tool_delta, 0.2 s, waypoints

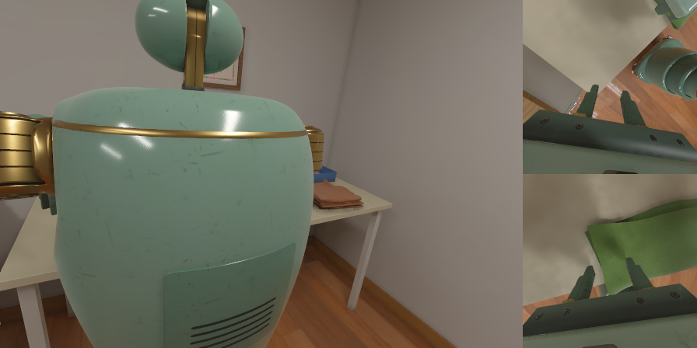R -352 529 797, 13 99 6, 86 -14 50, 56. L -543 378 666, -1 100 1, 87 1 -50, 40. Base. Camera 564, 3 31 95, 99 -11 0

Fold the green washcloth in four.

R501498513500501500500 L500500500
